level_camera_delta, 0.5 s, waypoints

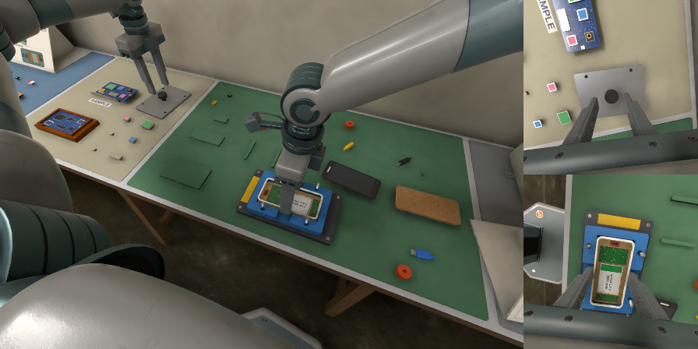R 67 464 302, 0 100 0, 37 0 93, 68. L -336 449 713, 0 100 0, 46 0 89, 48. Base. Camera 513, 0 79 61, 100 0 0

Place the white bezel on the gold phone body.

R500511501500500500499 L500500500 B500500500
